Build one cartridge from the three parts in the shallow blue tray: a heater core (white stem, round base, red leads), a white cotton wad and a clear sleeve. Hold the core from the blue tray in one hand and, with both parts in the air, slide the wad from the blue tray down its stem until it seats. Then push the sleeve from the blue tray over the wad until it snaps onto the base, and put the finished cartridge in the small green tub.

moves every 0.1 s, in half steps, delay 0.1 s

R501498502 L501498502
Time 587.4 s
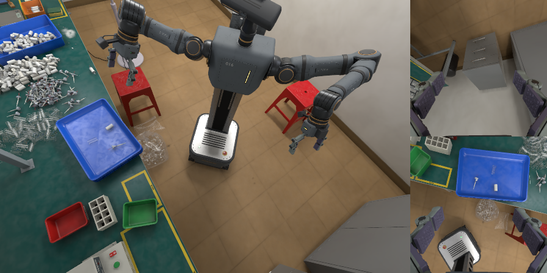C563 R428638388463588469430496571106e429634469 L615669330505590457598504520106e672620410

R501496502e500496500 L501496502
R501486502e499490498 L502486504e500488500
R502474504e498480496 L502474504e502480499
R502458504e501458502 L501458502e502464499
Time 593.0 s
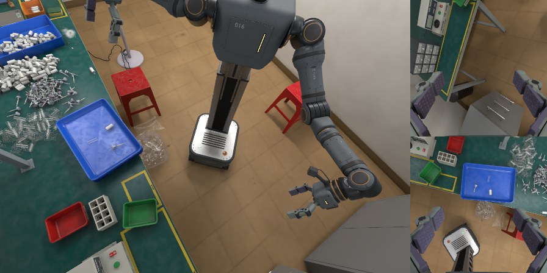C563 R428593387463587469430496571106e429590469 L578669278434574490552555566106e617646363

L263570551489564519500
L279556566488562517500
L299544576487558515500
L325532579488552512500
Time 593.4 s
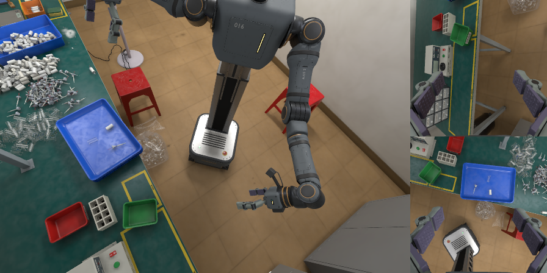C563 R428593387463588469430496571106e429590469 L542679286427568510565563544106e597644361

L350524576490544511500
L382516568491536509500
L411510556493528508500
L442504541495520504500
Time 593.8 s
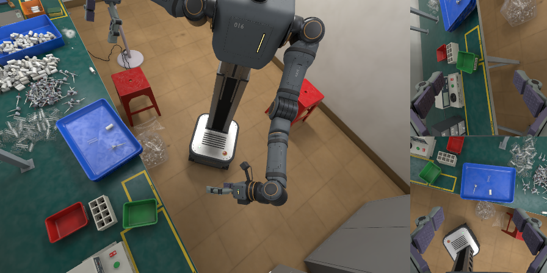C563 R428593388463588469430496571106e429590469 L521683296428565522569568526106e585642362

L468502526
hold
hold
R504498503
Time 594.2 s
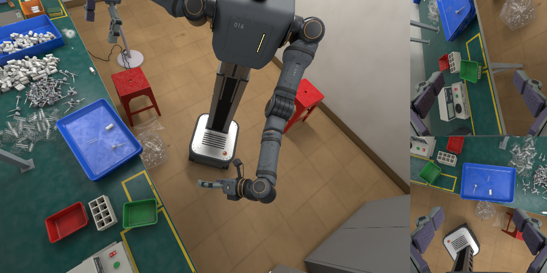C563 R428593388463588469430496571106e429590469 L517684299428565525570568522106e583641362

hold
hold
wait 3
L507496505
hold
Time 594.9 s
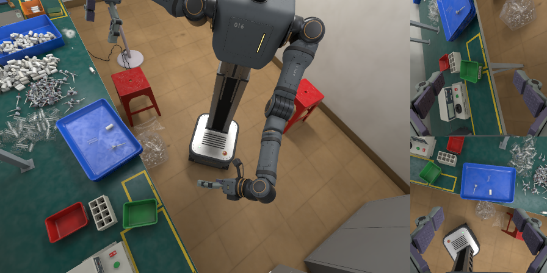C563 R428593387463588469430496571106e429589469 L517684299428565525569569522106e583641362

hold
L504496505
hold
hold
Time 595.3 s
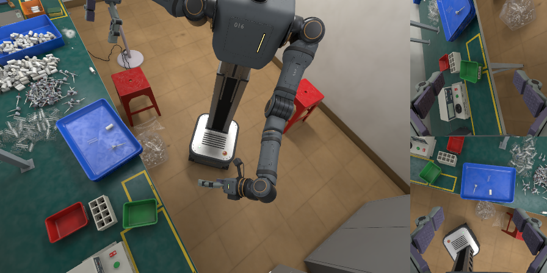C563 R428593387463588469430496571106e429589469 L517683299428565525569569522106e583642362

hold
R503500501
R499504494497500499500
R491512477495500498500
R483524455491502495500
R471542430486504493500e484536461
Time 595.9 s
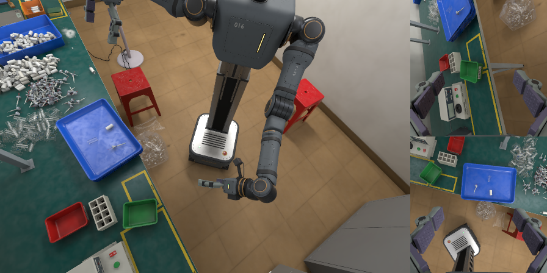C563 R427594386464587467430497571106e428592467 L517683299428565525569569522106e583642362

R461562405482506491500e481556447
R453586387478508486500e477586429
R443614372475512485500e482602425
R439648367476516483500e492622426
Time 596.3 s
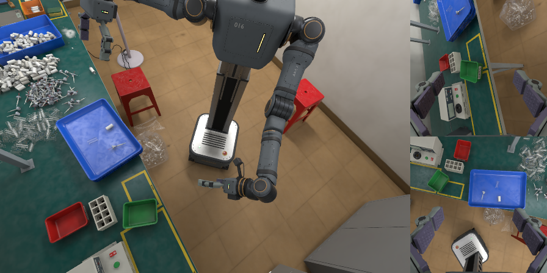C563 R421604371468586461432508573106e425601458 L517683299428565525569569522106e583642362

R436684371477520484500
R440720383480526485500
R445758404483530488500
R455790433489532490500
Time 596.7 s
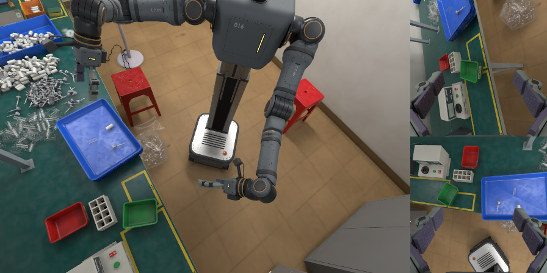C563 R411632351471584455442522578106e427623449 L517683299428565525569569522106e583642363

R463814469495534498500
R470816503497532508500
R476794534501528521500
R481754553504520531500
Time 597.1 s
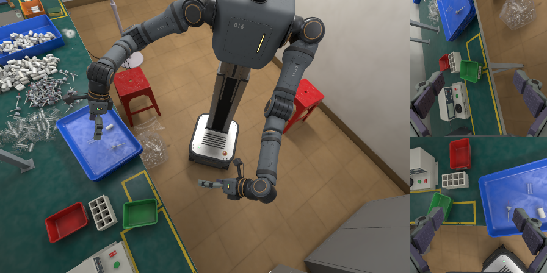C563 R404678344465584458456526586106e439649448 L517683299428565525570568522106e583642363

R486706564506512539500
R491662564507504543500
R497626559507498543500
R502598550507494539500
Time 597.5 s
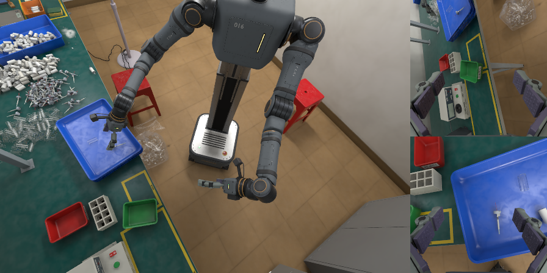C563 R401710353447576463458515590106e453663454 L517683299428565525569569522106e583642363

R509578542507492534500
R512558534507490528500
R513542527506492522500
R510526517503494516500
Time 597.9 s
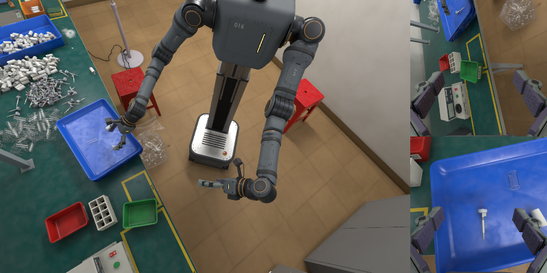C563 R401723359436567463453504588106e461668457 L517683299428565525569569522106e583642362

R508514512503496510500
hold
R504500503
hold
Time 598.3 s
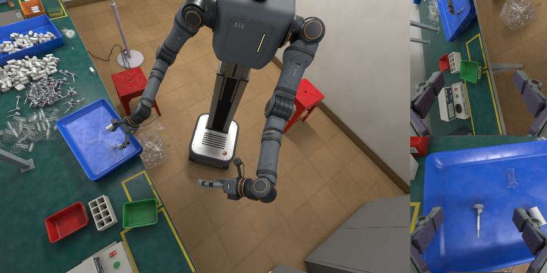C563 R402726361433564462451500587106e463669458 L517683299428565525569569522106e583642362

hold
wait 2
R504494503
hold
R504494503
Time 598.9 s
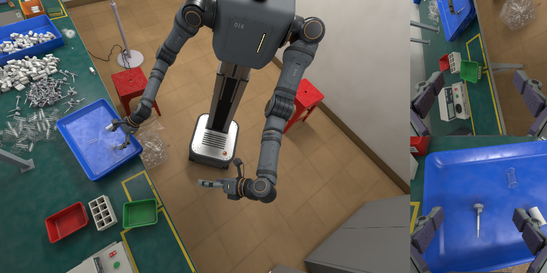C563 R402726360433564462451500587106e463669458 L517683299428565525569569522106e583642363

hold
hold
R504506503500500500460
R504518503500500500460
R504532505500500500460
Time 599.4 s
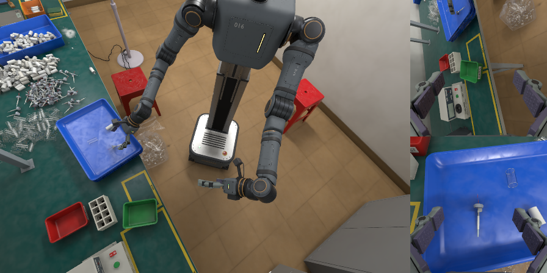C563 R403726361433564462451500587106e463670458 L517683299428565525569569522106e583642363

R504538503
R505544502500500500460
R505544502500500500460
R504540503500500500460
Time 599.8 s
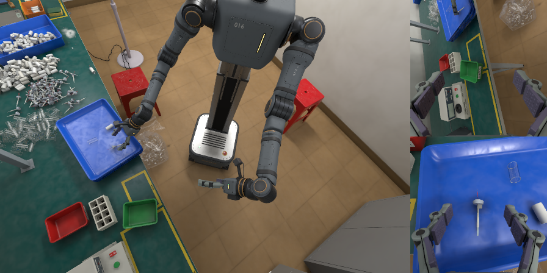C563 R403732361433564462451500587069e466671456 L517683299428565525569569522106e583642363

R504530503500500500466
hold
R503506501
hold
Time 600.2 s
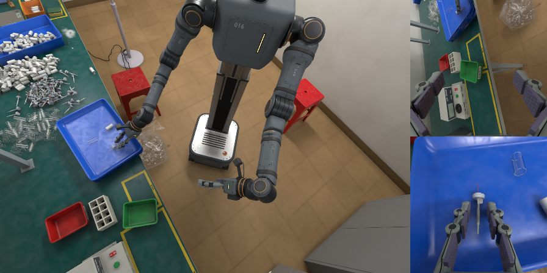C563 R403737361433564462451500587028e468672454 L517683299428565525569569522106e583642363

R504500503500500500472
hold
hold
hold
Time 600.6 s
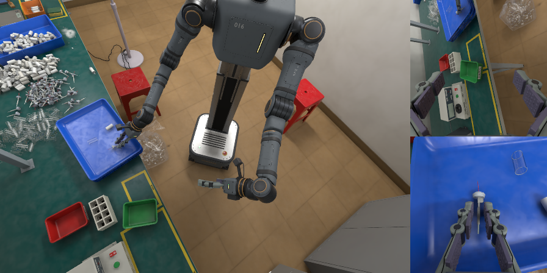C563 R403737361433564462451500587005e468672454 L517683299428565525569569522106e583642363

R501496502
hold
hold
hold
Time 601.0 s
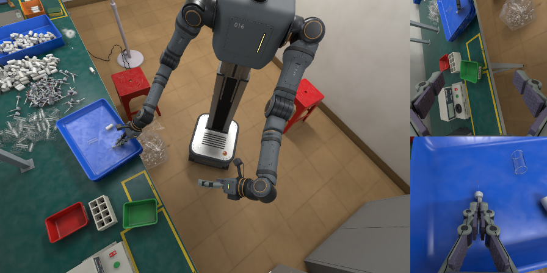C563 R403737361433565463451500587002e468672454 L517683299428565525569569522106e583642363

R503480501 L504498503498500501460
R504464500 L504498503498500501460
R512438497498500496500 L504498503500500500460
R523420491498500492500
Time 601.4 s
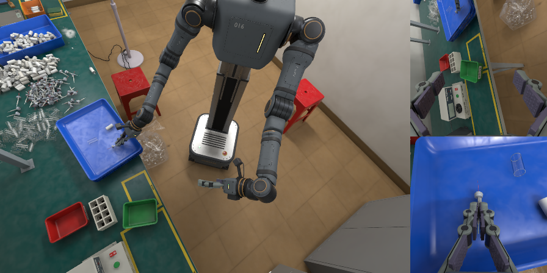C563 R403733361434565462451500587002e467671456 L517683299428565525569569521102e583642363

R554414479499500483500 L503496505501500502460
R585420464499500474500 L503496505500500500460
R612426451499500465500 L504498503500500500464
R626432444500496458500 L504498503500500500500
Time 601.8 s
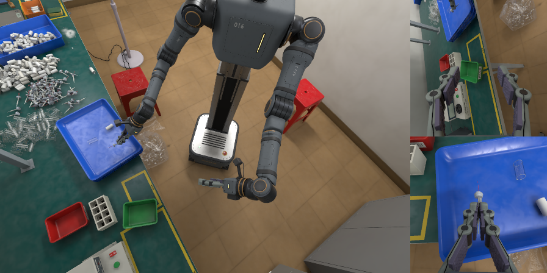C563 R413721357441571462451506587002e465671457 L517683299428565526569569522049e583642363

R633434441498492454500
R636436442499488452500
R638440441497484453500
R640444440496480451500
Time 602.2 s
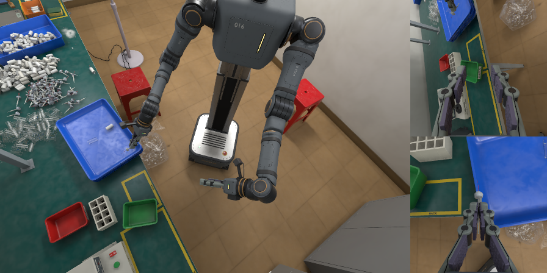C563 R433712348461583459450518585002e468673451 L517683299428565526569569522042e583642363

R640448440495476452500
R639446438493474452500
R635444440492470455500
R633442441490468456500
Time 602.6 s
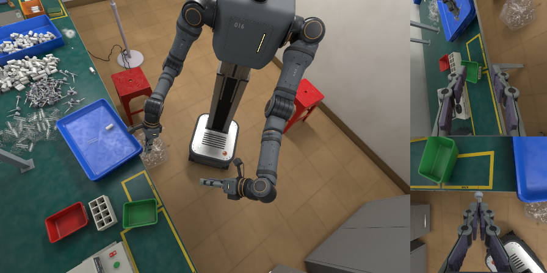C563 R454704339487588454446533578002e473675443 L517683299428565526569569522042e583642363

R631442444489466459500
R629442445487464460500
R625442447486462462500
R622444449485460463500
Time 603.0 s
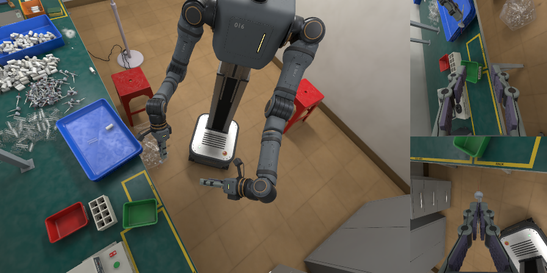C563 R473696330514585449442549565002e479675435 L517683299428565526569569522042e583642363

R618446450484460466500
R616446451482460467500
R614446450479460470500
R610448452479460470500
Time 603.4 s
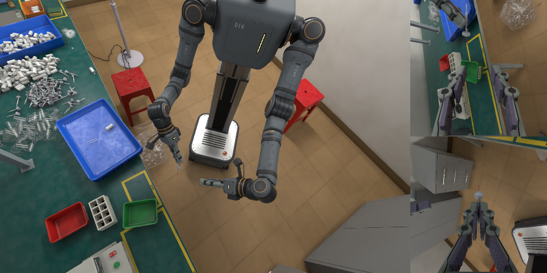C563 R490688322539576448440564548002e484675427 L517683299428565526569569522042e583642363

R600456454479462475500
R585468455483468479500
R561486460
R539500466494488492500
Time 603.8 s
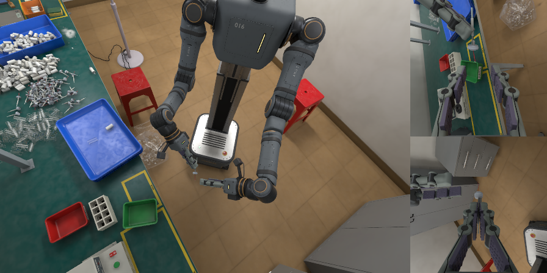C563 R504683315556566450441574531002e489673419 L517683299428565526569569522042e583642363

R520506477496496497500
hold
hold
hold
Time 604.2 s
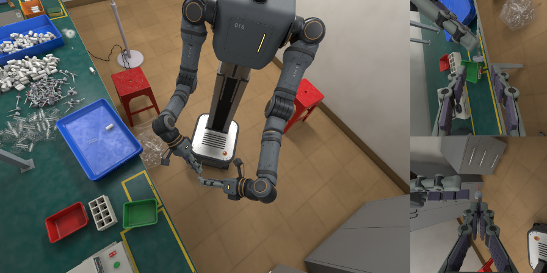C563 R506684312558564450441575529002e491672416 L517683299428565526569569522042e583643363

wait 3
R501500502
hold
L500496504
hold
hold
L492508506498500501492
L483518510
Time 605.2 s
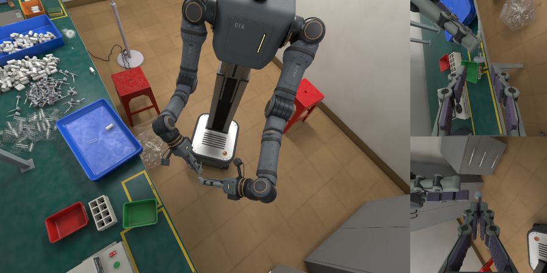C563 R506684312558564450441575529002e491672417 L517683299428565526569569522042e583642363

L476524514
L474524515497500499500
L476520514
L479516512
